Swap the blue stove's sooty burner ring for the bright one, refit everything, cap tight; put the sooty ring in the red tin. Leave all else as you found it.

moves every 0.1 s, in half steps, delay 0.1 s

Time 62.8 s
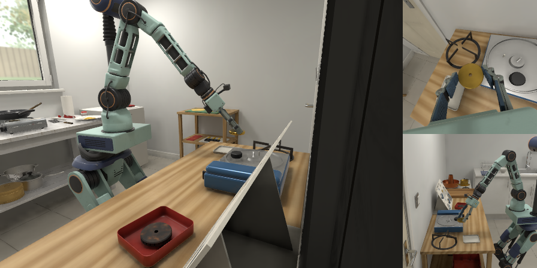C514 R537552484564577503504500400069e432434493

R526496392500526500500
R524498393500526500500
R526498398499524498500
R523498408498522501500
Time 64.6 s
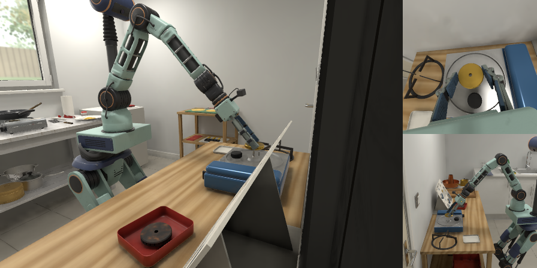C514 R546556446562577484474500404069e445441484

R499518498
R499512498
R499512503e508504505
R501510502
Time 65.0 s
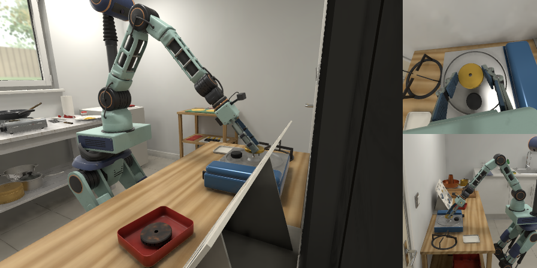C514 R546559445561577484474500404069e445443480

R501506502
hold
R500500500
hold
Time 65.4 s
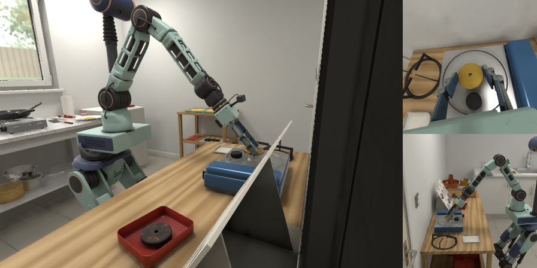C514 R546561446561577484474500404069e447443481

R500500500
R500512500
R500522500
R502520499
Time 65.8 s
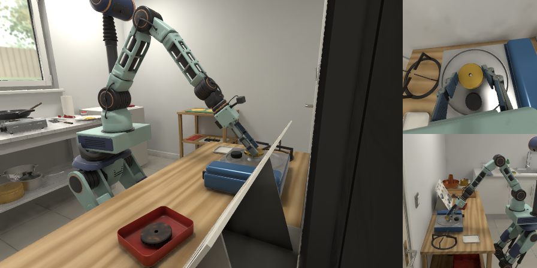C514 R546563446561577484474501403069e448444482

R500514500
hold
hold
hold
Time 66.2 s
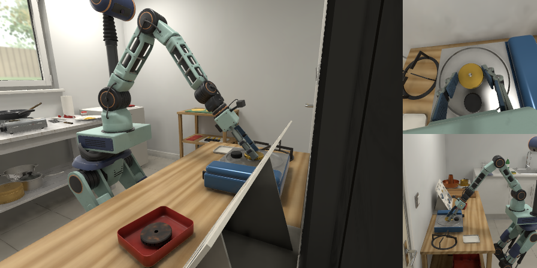C514 R546565446561577483474500404069e452445485

R502500499500500500513
hold
hold
hold
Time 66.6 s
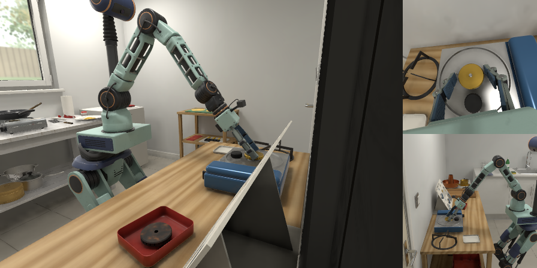C514 R546565446561577483474500404082e452445485

hold
hold
R494478502
R491460503e452478462
R494468500499502503500e448486430
